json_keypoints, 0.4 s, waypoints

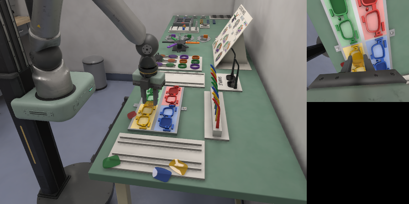R 454 -31 53, 0 5 -100, 98 -19 -1, 34. Camera 622 -803 522, -17 84 -51, 98 18 -3
{"arm": {"points": [454.6, -37.1, 172.4, 427.4, -25.5, 52.9, 480.7, -36.0, 52.1]}}

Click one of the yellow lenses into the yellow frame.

{"arm": {"points": [444.8, -37.2, 172.3, 418.3, -30.5, 52.7, 469.4, -30.8, 52.3]}}
